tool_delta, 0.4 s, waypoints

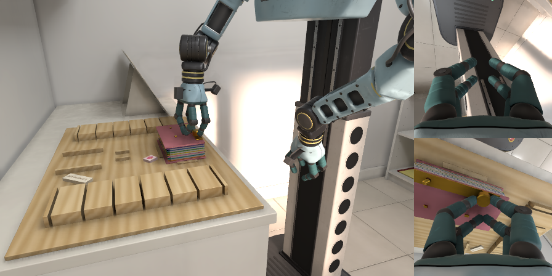R -50 259 768, -7 100 -6, 58 -1 -81, 18, tips 19 -16 131, 19 18 131, -19 6 127, -19 -6 127. L 275 380 758, 11 88 45, -62 -29 72, 19, tips 19 18 131, 19 -18 131, -19 -18 131, -19 18 131. Base. Camera 1140, -1 34 94, 100 2 0

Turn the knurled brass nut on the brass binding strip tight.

R501505497498501470510t500494500i500506500m500508501r500492501 L500500500500500500501t500500500i500500500m500500500r500500499 B500500500
